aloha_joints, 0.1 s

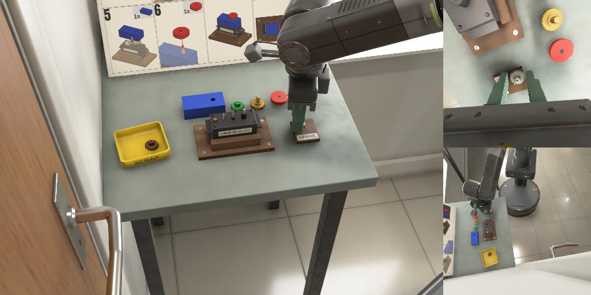R joints 13 47 75 0 58 -14, 590 -186 26, 0 0 -100, 2 -100 0, 28. Torso joints 371. Camera 633 517 739, 9 -65 -75, -99 -12 -2
[0.222, 0.812, 1.315, 0.001, 1.019, -0.242, 0.26, 0.371]

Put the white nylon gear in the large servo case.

[0.222, 0.812, 1.314, 0.001, 1.019, -0.242, 0.02, 0.371]
